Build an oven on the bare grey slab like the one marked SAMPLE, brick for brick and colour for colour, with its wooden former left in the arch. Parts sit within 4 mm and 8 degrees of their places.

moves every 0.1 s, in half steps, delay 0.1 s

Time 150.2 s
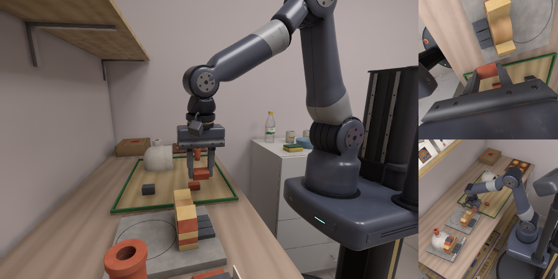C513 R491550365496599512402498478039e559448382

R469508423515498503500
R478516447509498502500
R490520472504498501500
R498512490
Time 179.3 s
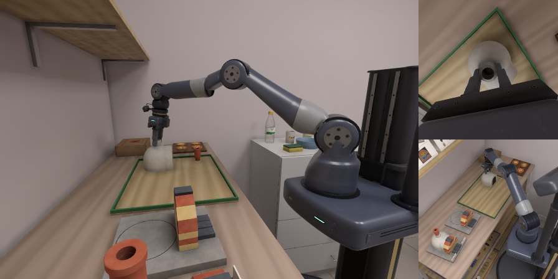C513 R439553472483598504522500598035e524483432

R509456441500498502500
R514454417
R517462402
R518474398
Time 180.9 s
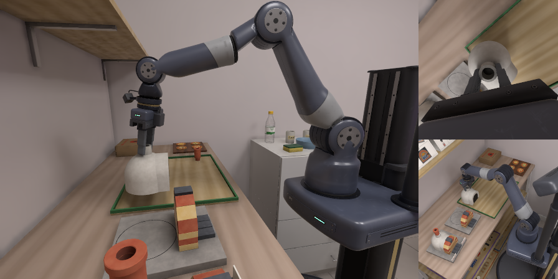C513 R451540391483598503518500598035e541456393

R517486400
R519486400
R519490402500498500500
R521498401
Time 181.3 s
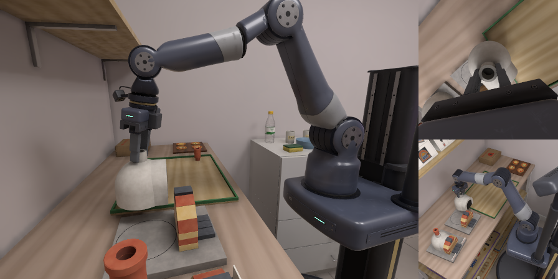C513 R454538368482598503517500598035e543456384

R523510409
R526522423
R522526452
R516524480500498500500
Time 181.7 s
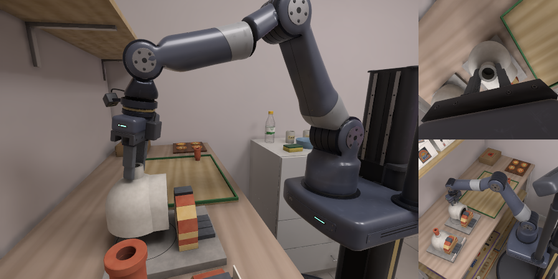C513 R459543349482598503517500599035e544457377

R510512498
hold
hold
hold
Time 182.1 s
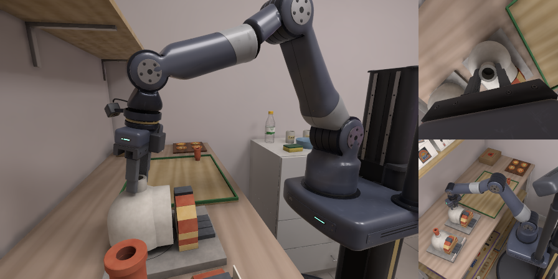C513 R460546348482598503516500599035e544458376

hold
hold
R501494504
R501494506
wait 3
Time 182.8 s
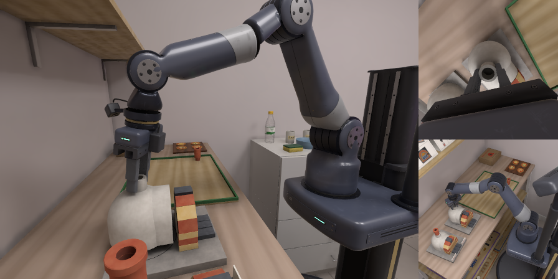C513 R460546349482598503516500599035e543458376

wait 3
R506502501500500498500
R511512502
R513516501
R511512502
R507506503
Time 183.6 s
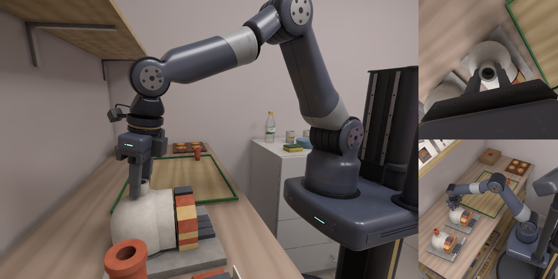C513 R461549348483598503516500599035e543458376

R505502503
hold
hold
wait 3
R502502502500500500517
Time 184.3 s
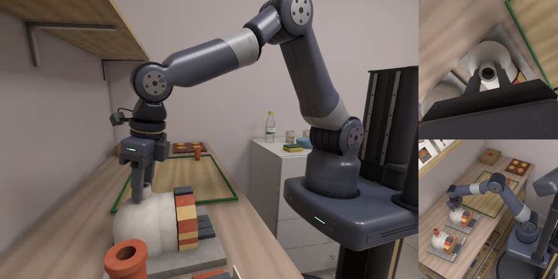C513 R462551349483598503516500599035e543458376

hold
hold
hold
hold
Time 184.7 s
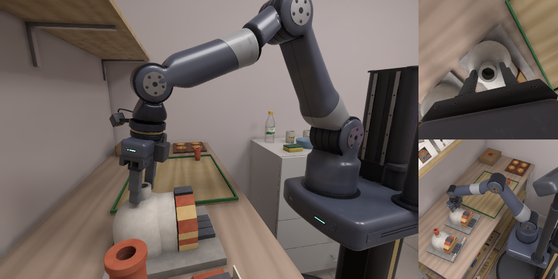C513 R462551349483598503516500599052e543458376

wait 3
R503480503
R505456505
R508428510
R511408520
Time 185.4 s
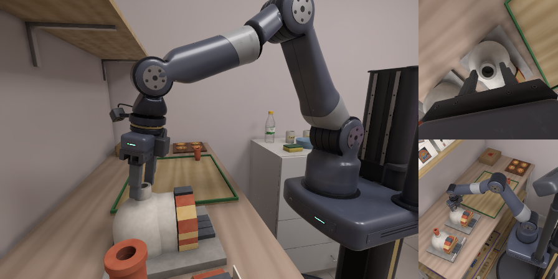C513 R462545349483598503516500599052e546455378

R513408540
R515422560
R518448582500502500500
R520478598
